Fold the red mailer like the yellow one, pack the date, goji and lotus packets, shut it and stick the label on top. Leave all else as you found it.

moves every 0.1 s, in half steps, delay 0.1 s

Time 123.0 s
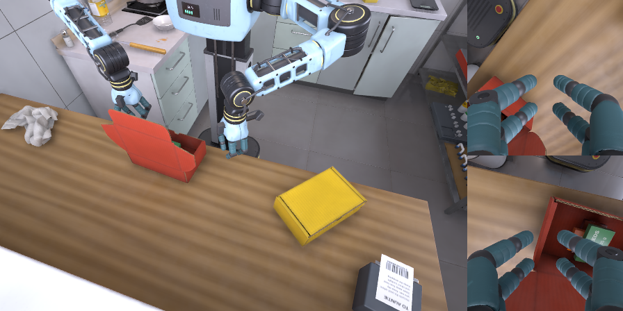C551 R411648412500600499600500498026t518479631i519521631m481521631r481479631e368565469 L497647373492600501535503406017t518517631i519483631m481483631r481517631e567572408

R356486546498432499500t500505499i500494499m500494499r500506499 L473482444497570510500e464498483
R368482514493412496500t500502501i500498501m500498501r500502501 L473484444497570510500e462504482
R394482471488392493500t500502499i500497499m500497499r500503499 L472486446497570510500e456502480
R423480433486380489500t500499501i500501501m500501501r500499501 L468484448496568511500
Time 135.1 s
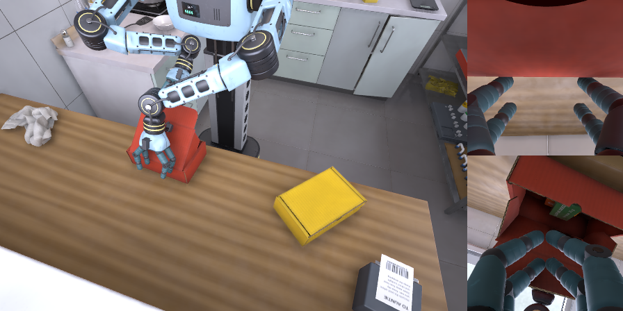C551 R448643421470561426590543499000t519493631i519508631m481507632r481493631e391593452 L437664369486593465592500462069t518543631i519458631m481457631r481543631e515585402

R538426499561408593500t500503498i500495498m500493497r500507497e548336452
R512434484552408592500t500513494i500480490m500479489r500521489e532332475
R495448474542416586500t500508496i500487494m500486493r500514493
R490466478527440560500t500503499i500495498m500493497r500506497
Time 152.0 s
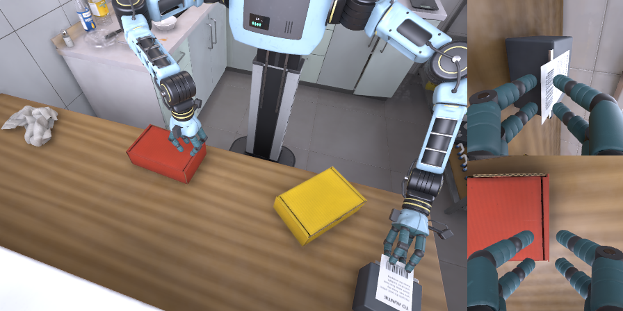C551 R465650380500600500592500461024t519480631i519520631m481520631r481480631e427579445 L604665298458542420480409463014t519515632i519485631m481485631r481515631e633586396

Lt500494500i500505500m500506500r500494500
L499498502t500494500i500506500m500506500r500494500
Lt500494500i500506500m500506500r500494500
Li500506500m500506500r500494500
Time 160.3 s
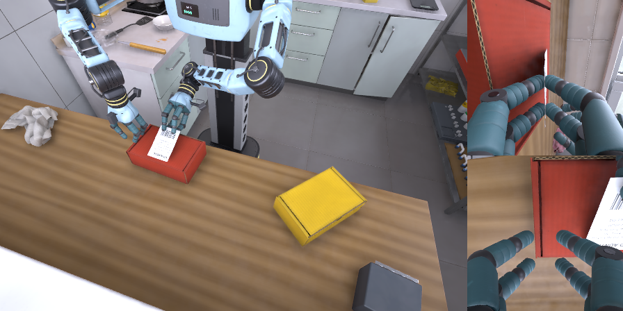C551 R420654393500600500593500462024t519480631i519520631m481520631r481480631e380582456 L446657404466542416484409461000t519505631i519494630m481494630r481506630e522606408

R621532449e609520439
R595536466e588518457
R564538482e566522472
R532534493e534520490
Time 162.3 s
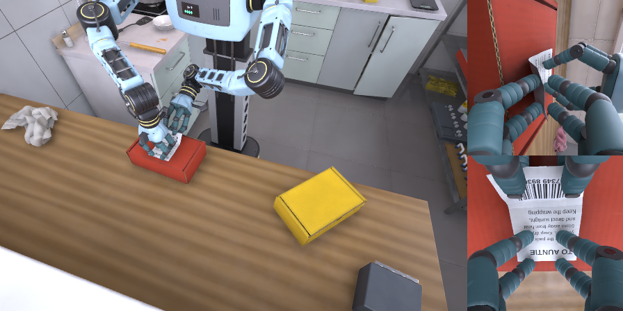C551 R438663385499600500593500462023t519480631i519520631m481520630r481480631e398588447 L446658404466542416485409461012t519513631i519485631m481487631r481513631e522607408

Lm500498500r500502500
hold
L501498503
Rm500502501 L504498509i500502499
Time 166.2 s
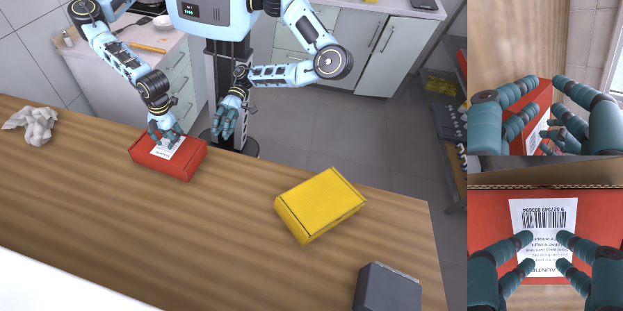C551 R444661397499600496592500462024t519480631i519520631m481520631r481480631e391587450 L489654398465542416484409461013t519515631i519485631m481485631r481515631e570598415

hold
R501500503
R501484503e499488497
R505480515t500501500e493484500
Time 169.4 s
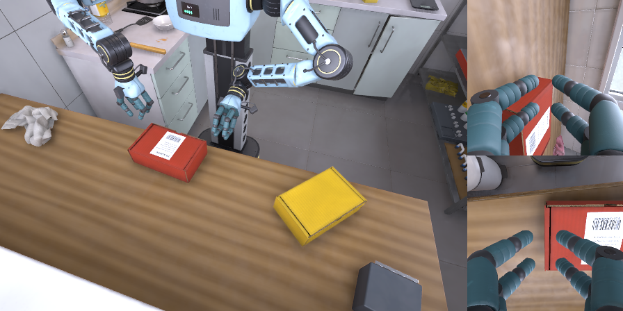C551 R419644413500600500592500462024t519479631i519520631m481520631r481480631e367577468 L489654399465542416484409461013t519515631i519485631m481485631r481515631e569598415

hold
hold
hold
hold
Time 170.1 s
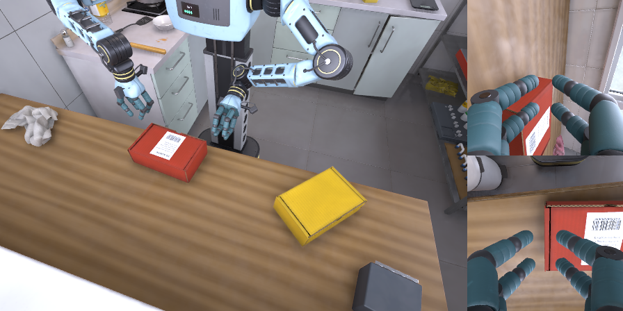C551 R419644413500600500592500462024t519479631i519520631m481520631r481480631e367577468 L489654399465542416484409461013t519515631i519485631m481485631r481515631e569598415

done
